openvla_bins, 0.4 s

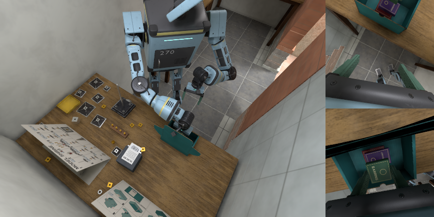R 113 159 1081, -7 49 87, -83 -52 22, 53. L 193 -55 1150, -18 74 65, -94 -32 11, 100. Base. Camera 1116, 6 -50 -86

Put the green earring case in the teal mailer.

124 153 161 128 128 128 103 128 128 128 128 128 128 233 128 128 128
